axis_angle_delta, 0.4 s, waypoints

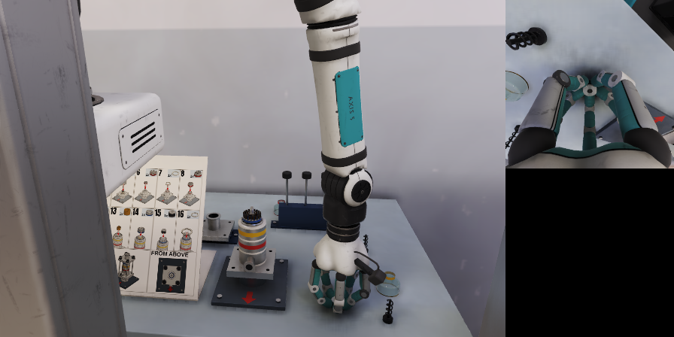R 316 -380 14, 0 0 -100, 38 92 0, 18, tips 0 -17 145, 16 -6 145, 10 14 145, -10 13 145, -16 -5 145. Base. Camera -326 -287 520, 94 11 -34, 11 -99 -1

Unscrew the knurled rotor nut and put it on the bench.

position: 0.0 0.0 0.0; rotation: -0.78 -0.44 0.45 0.1; gripper: 1.1; thumb: 0.0 0.1 0.0; index: -0.1 0.0 0.0; middle: 0.0 -0.1 0.0; ring: 0.1 0.0 0.0; little: 0.0 0.0 0.0
base: 0.0 0.0 0.0
